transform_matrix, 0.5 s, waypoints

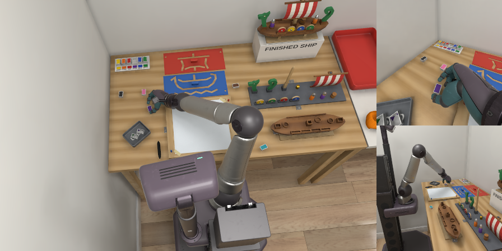R 496 280 38, -11 56 -82, 98 20 0, 23, tips 15 21 124, 15 73 125, 6 43 74, -10 40 66, -21 40 59. Base. Camera -203 138 1283, 42 -2 -91, -11 -99 -3
matrix: -0.160 0.981 -0.113 0.496 0.803 0.196 0.562 0.280 0.573 0.000 -0.819 0.038; gripper: 0.023; thumb: 0.015 0.021 0.124; index: 0.015 0.073 0.125; middle: 0.006 0.043 0.074; ring: -0.010 0.040 0.066; little: -0.021 0.040 0.059
base: 0.000 0.000 0.000

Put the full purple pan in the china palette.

matrix: -0.148 0.983 -0.110 0.501 0.806 0.184 0.563 0.282 0.574 -0.005 -0.819 0.018; middle: 0.006 0.044 0.073
base: -0.001 0.000 0.000
